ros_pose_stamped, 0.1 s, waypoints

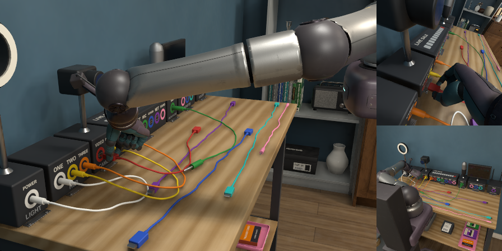R 635 282 848, 39 -3 -92, -4 -100 2, 7, tips 16 31 125, 15 61 125, 7 45 62, -10 43 56, -22 42 51. Base. Camera 184 998 1196, 33 -89 -32, -94 -35 0
pose: {position: {x: 0.6348, y: 0.2816, z: 0.8485}, orientation: {x: 0.979, y: -0.020, z: 0.201, w: 0.012}}
gripper: {position: 0.0066}
thumb: {thumb_x: 0.0161, thumb_y: 0.0315, thumb_z: 0.1246}
index: {index_x: 0.0155, index_y: 0.0614, index_z: 0.1251}
middle: {middle_x: 0.0067, middle_y: 0.0447, middle_z: 0.0622}
ring: {ring_x: -0.0105, ring_y: 0.0425, ring_z: 0.0558}
little: {little_x: -0.0220, little_y: 0.0420, little_z: 0.0508}
base: {forward: 0.0000, left: 0.0000, turn_left: 0.000}

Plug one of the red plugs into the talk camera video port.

pose: {position: {x: 0.6393, y: 0.2818, z: 0.8484}, orientation: {x: 0.979, y: -0.016, z: 0.201, w: 0.010}}
gripper: {position: 0.0000}
thumb: {thumb_x: 0.0169, thumb_y: 0.0435, thumb_z: 0.1213}
index: {index_x: 0.0174, index_y: 0.0494, index_z: 0.1220}
middle: {middle_x: 0.0066, middle_y: 0.0448, middle_z: 0.0622}
ring: {ring_x: -0.0107, ring_y: 0.0428, ring_z: 0.0556}
little: {little_x: -0.0212, little_y: 0.0408, little_z: 0.0510}
base: {forward: 0.0000, left: 0.0002, turn_left: 0.000}
